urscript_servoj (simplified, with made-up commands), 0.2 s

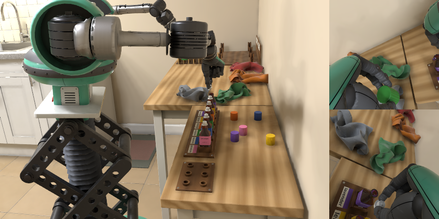R joints 91 9 -97 84 74 -46 21, 475 171 149, -2 1 -100, 50 87 0, 2, tips 15 35 125, 16 59 126, 7 45 64, -10 41 58, -22 41 52. L joints 80 100 -71 135 72 -62 42, 406 330 250, -1 -1 -100, -100 0 1, 22, tips 15 -27 125, 23 -63 126, 6 -65 125, -10 -42 58, -22 -41 52. Torso joints 265. Camera 199 -1050 524, 7 93 -35, 99 -10 -7
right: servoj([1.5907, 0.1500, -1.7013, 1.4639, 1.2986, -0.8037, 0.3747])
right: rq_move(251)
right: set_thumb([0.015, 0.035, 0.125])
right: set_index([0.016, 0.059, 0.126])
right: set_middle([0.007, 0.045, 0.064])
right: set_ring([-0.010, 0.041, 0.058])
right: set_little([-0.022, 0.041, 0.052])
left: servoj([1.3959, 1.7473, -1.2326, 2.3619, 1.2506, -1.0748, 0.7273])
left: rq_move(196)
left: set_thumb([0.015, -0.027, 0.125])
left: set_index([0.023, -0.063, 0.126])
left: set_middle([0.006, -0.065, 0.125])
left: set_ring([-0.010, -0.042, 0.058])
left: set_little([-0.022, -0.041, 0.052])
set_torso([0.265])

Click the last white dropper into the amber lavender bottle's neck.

right: servoj([1.5529, 0.0439, -1.7012, 1.3137, 1.2996, -0.7791, 0.3316])
right: rq_move(255)
right: set_thumb([0.016, 0.043, 0.123])
right: set_index([0.017, 0.051, 0.124])
right: set_ring([-0.010, 0.041, 0.057])
right: set_little([-0.021, 0.041, 0.052])
left: servoj([1.3964, 1.7472, -1.2314, 2.3626, 1.2517, -1.0756, 0.7278])
left: rq_move(236)
left: set_thumb([0.015, -0.035, 0.123])
left: set_index([0.023, -0.057, 0.125])
left: set_middle([0.007, -0.061, 0.124])
left: set_ring([-0.010, -0.042, 0.057])
left: set_little([-0.021, -0.041, 0.053])
